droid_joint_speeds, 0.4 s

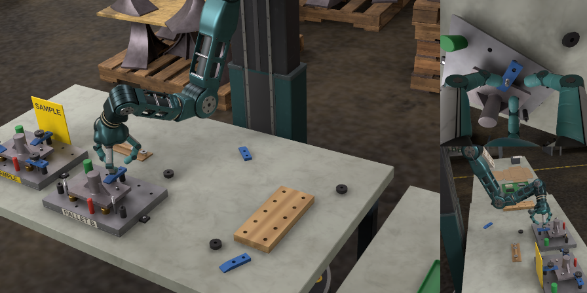R joints 14 16 103 -40 -104 -120, 444 -164 86, 0 0 -100, -1 100 0, 41, tips 0 -29 137, 25 14 136, -25 14 136. Torso joints 751. Base. Camera 1521 1019 1080, -68 -51 -52, -56 82 -8

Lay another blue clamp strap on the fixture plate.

[0.00, -0.01, 0.02, 0.00, 0.00, -0.01, 0.72, 0.000, 0.000, 0.000, 0.000, 0.000, 0.000, 0.000, 0.000, 0.000, 0.000, -0.154, 0.000, 0.001]
